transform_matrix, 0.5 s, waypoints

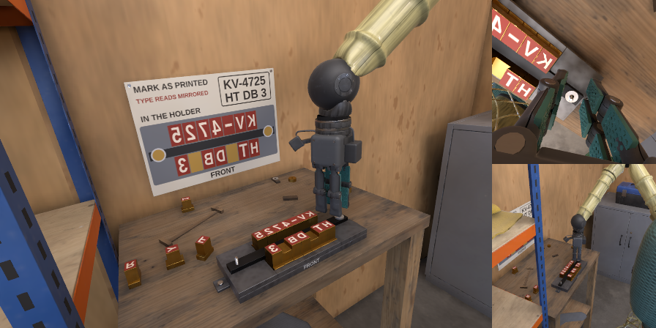R 557 -83 64, 0 1 -100, 42 -91 -1, 28. Base. Camera 210 240 316, 88 -36 -32, -41 -91 -11
matrix: 0.909 0.417 -0.003 0.557 0.417 -0.909 0.006 -0.083 0.000 -0.007 -1.000 0.064; gripper: 0.028
base: 0.000 0.000 0.000

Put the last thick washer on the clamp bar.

matrix: 0.948 0.316 0.025 0.618 0.316 -0.949 0.013 -0.091 0.027 -0.004 -1.000 0.089
